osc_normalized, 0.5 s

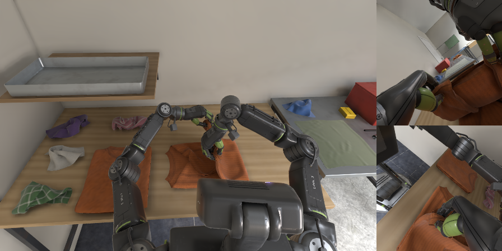R 402 -42 175, 0 -38 -93, 0 93 -38, 1, tips 15 44 122, 20 60 125, 4 60 125, -13 55 122, -28 57 109. L 592 -34 173, 7 -61 -79, -8 79 -61, 0, tips 16 -45 121, 21 -61 126, 4 -59 125, -12 -53 121, -28 -55 109. Base. Camera -118 117 777, 76 -6 -65, -7 -100 1

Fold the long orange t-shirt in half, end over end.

[0.002, 0.277, -0.132, -0.127, 0.001, 0.000, 1.00, 0.000, 0.000, 0.000, 0.000, 0.000, 0.000, 0.000, 0.000, 0.000, 0.000, 0.000, 0.000, 0.000, 0.000, 0.000, -0.010, 0.267, -0.128, 0.104, 0.011, -0.018, 1.00, 0.000, 0.000, 0.000, 0.000, 0.000, 0.000, 0.000, 0.000, 0.000, 0.000, 0.000, 0.000, 0.000, 0.000, 0.000, 0.000, 0.000, 0.000]
